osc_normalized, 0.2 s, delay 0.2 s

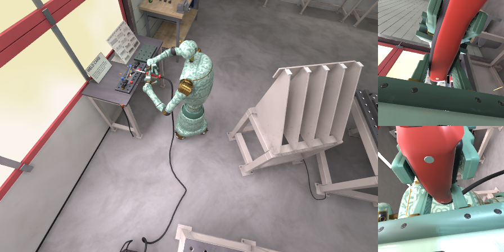R 434 7 136, -59 80 1, 10 8 -99, 34. L 512 0 135, 23 -97 0, 0 -1 -100, 41. Base. Camera -85 1167 1351, 4 -48 -87, -97 -23 8

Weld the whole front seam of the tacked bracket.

[0.000, -0.014, 0.006, 0.000, 0.000, 0.000, 0.99, -0.001, -0.020, 0.001, 0.000, 0.000, 0.000, 0.34, 0.000, 0.000, 0.000]
